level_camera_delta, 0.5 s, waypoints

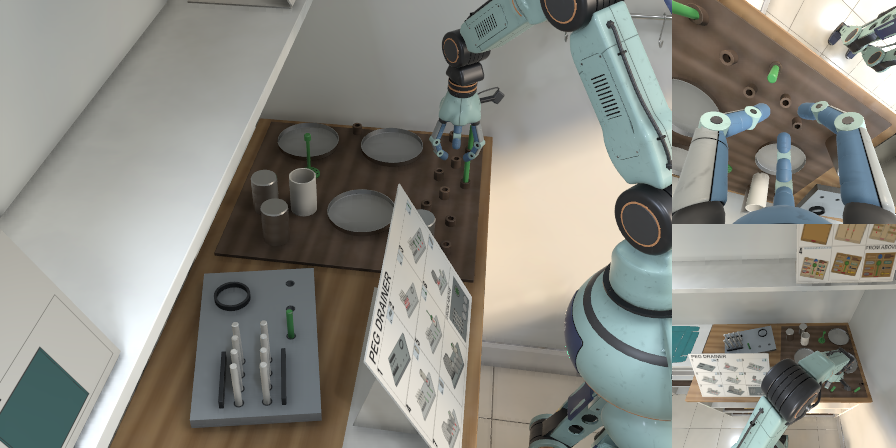R 241 1020 1481, -1 100 1, -15 1 -99, 38, tips 0 -27 146, 23 13 147, -23 13 146. Base. Camera 1148, -1 64 77, 100 2 0

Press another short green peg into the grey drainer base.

R533514529500502500501t500500500i499500500m501500500 B500500500
